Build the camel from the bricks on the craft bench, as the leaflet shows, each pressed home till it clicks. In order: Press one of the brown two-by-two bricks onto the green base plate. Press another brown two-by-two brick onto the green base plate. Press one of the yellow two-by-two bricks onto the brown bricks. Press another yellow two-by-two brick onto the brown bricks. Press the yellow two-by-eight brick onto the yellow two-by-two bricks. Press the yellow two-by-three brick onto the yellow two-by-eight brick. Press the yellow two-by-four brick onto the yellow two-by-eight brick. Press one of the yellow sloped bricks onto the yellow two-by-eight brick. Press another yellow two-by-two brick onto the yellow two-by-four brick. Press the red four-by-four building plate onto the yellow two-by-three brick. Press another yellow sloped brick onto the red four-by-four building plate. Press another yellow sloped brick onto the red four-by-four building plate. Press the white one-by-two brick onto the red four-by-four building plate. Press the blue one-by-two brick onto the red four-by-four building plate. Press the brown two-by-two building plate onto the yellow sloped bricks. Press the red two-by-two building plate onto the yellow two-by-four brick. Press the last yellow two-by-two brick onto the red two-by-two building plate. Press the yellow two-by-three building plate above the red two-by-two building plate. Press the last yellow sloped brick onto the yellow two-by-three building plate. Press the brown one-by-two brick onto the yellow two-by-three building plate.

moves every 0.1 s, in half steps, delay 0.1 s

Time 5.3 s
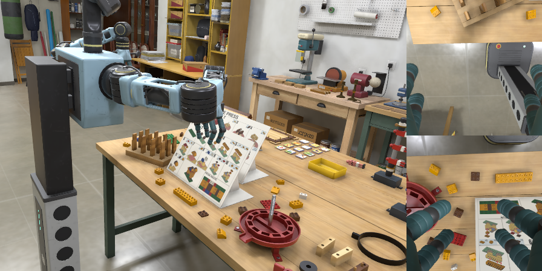C519 R515600535500600500441500581046t519469631i519531631m481531631r481469631e504551459 L411574657500600500559500419112t519566631i519434631m481434631r481566631e343553655

B525435502
B524436502
B523439502
B522442501
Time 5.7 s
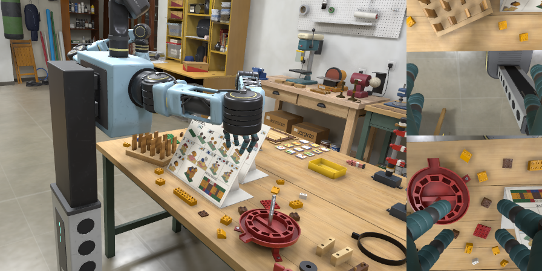C519 R541601519500600500441500580046t519469631i519531631m481531631r481469631e529551443 L436574640500600500560500420112t519566631i519434631m481434631r481566631e368553638

B520447501
B517453501
B515460501
B513467501
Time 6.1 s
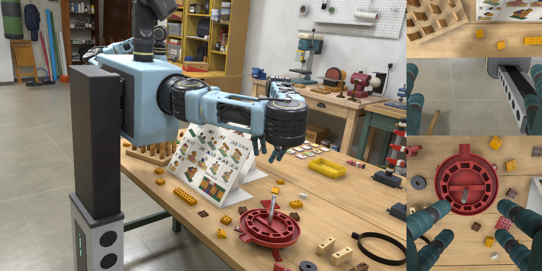C519 R562601505499600500440500580046t519469631i519531631m481531631r481469631e550551430 L457574626500600500560500420112t519566631i519434631m481434631r481566631e388554625

B510475501
B506484501
B502493500
hold
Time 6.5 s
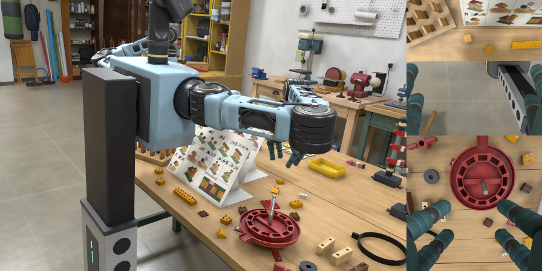C519 R572601499499600500440500580046t519469631i519531631m481531631r481469631e561551424 L467574620500600500560500420112t519566631i519434631m481434631r481566631e398554618

hold
hold
hold
hold
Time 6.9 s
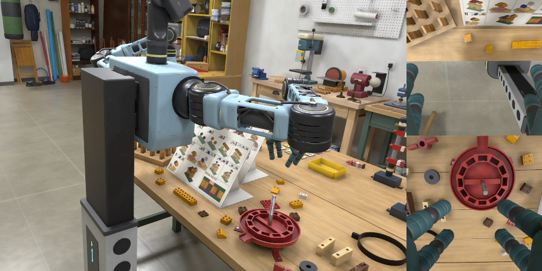C519 R571600500500600500440500580046t519469631i519531631m481531631r481469631e561551424 L466574620500600500560500420112t519566631i519434631m481434631r481566631e398553618

hold
hold
hold
hold
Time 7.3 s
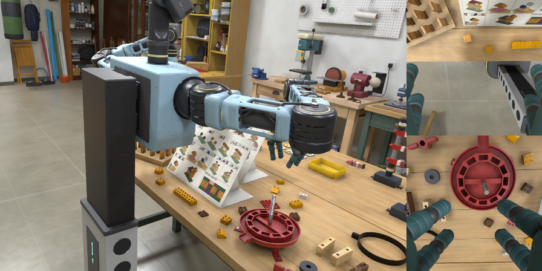C519 R572601499500600500440500580046t519469631i519531631m481531631r481469631e561551424 L467574620500600500560500420112t519566631i519434631m481434631r481566631e398553618

hold
hold
hold
hold
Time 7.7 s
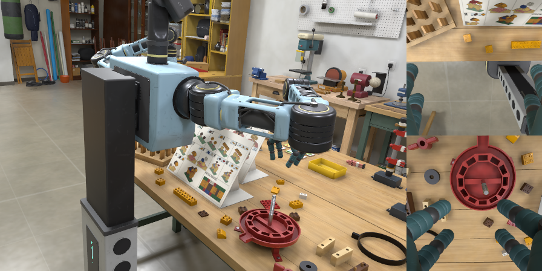C519 R572600499500600500440500580046t519469631i519531631m481531631r481469631e561551424 L467574620500600500560500420112t519566631i519434631m481434631r481566631e398553618

L500504498
L500510500498498499500
L504518499495496495500
Re502500501 L508524500492496494500e500524498
L512532499490496492500e504530499
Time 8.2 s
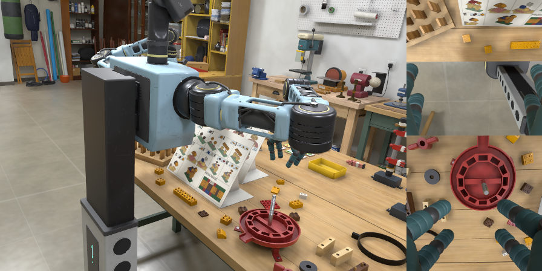C519 R572600499500600500440500580046t519469631i519531631m481531631r481469631e561551424 L467576620501600499561498421112t519566631i519434631m481434631r481566631e398554618

L519538495488498493500e507538502
L527546492486498491500e509540502
L536552485485500489500e513546503
L546556479483504488500e522552505
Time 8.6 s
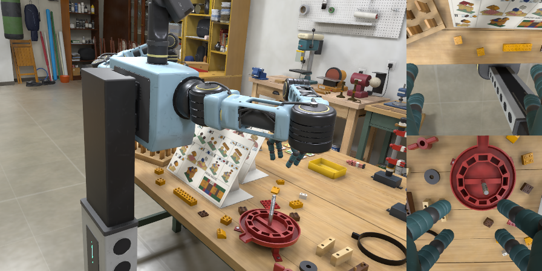C519 R572600499500600500440500580046t519469631i519531631m481531631r481469631e561551424 L470582620505600492562491422112t519566631i519434631m481434631r481566631e399560618

L559558470483508488500e535556510
L570556459484512485500e544556512
L580556448485516487500e553552516
L586554436487522487500e566548517
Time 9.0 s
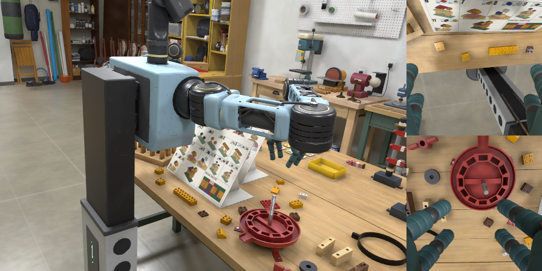C519 R572600499500600500440500580046t519469631i519531631m481531631r481469631e561551424 L479591616511598482559480422112t519566631i519434631m481434631r481566631e403568619

L591550425491526488500e577538521
L591546417496530491500e581530522
L586540412500534492500e588514522
L580538411503536495500e590498524
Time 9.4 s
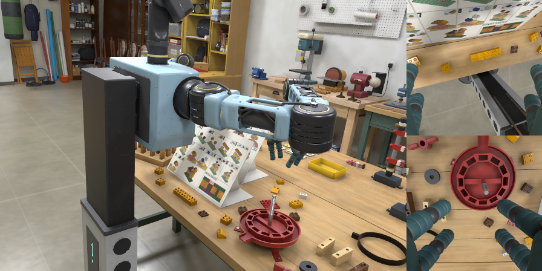C519 R572600499500600500440500580046t519469631i519531631m481531631r481469631e561551424 L493600605513596475547472416112t519566631i519434631m481434631r481566631e415575622

L568538414507538496500e590484522
L557538421512536499500e587474520
L543538430516536500500e582466515
L531536441521534501500e577460512
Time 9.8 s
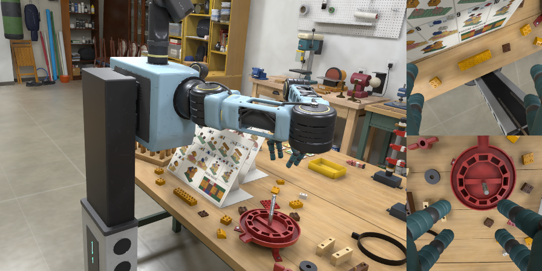C519 R572600499500600500440500580046t519469631i519531631m481531631r481469631e561551424 L505606591509597476528474408112t519566631i519434631m481434631r481566631e430574626

L522536456523530503500e568454510
L513536468524526505500e560452508
L506532482522522505500e550452504
L502528491520518506500e542456502
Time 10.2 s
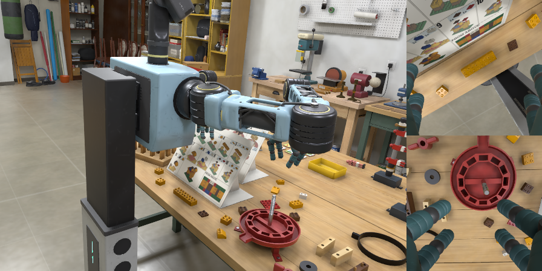C519 R572600499500600500440500580046t519469631i519531631m481531631r481469631e561551424 L510612583504599487512486402112t519566631i519434631m481434631r481566631e441567627

L498524499517514504500e531462501
L496518501515510503500e523468501
L497512503511508502500
L497506503
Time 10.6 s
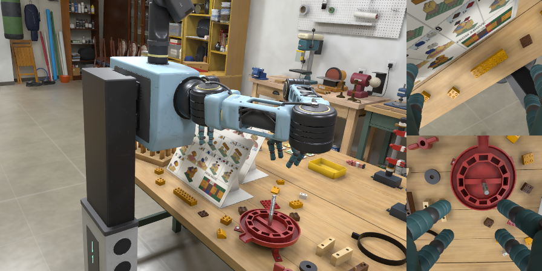C519 R572600499500600500440500580046t519469631i519531631m481531631r481469631e561551424 L510617582501600497503497400112t519566631i519434631m481434631r481566631e447561628

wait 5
L496498499
hold
hold
hold
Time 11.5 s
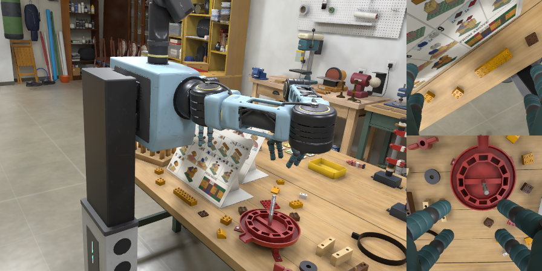C519 R572600499500600500440500580046t519469631i519531631m481531631r481469631e561551424 L510617583500600499501499400112t519566631i519434631m481434631r481566631e448559628

L499490496t500493500i500507500m500507500r500493500
L506480492t500488500i500512500m500512500r500488500
L528472473500502500500t500488500i500512500m500512500r500488500
L558470449502506500500t500489500i500511500m500511500r500489500
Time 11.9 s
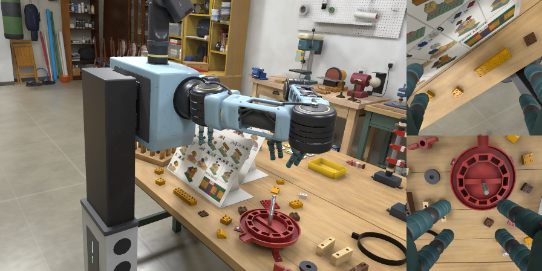C519 R572600499500600500440500580046t519469631i519531631m481531631r481469631e561551424 L511616582500600499501499400099t519557631i519442631m481442631r481558631e448559628

L590478421502514500500t500489500i500511500m500511500r500489500e626492458
L614488401500524500500t500489500i500511500m500511500r500489500e646492438
L627494387500532500500t500489500i500511500m500511500r500489500
L630500382500538498500t500489500i500511500m500511500r500489500
